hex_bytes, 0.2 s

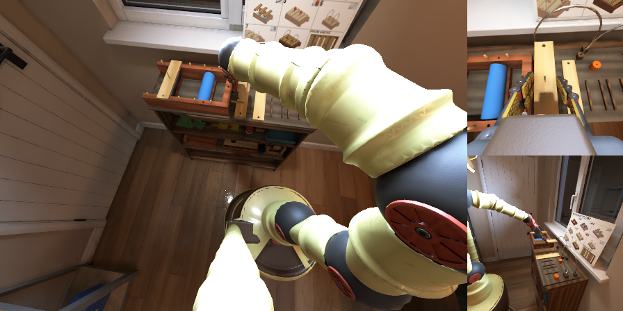R 32 486 528, 10 78 61, 99 -1 -15, 51. Base. Camera 628, 0 93 36, 100 0 0

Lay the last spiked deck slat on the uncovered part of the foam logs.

8075A87FC800800800B12800800800
